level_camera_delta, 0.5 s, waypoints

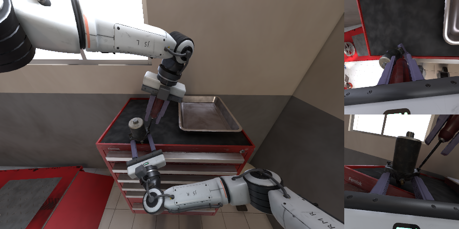R -142 354 376, -36 -18 92, 93 -11 34, 55. L -77 262 363, -36 93 9, 93 36 3, 32. Camera 388, 0 56 83, 100 0 0

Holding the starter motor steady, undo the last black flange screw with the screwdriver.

R499495500502500498490 L498506499545382488470
